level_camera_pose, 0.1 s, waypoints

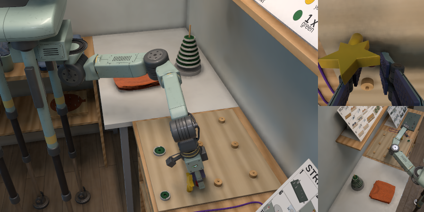R 139 895 771, 28 96 4, -13 0 99, 31. Base. Camera 1728, 0 60 80, 100 0 0
R535724443528596504487500599031 B500500500

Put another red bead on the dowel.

R535724443528596504486500599012
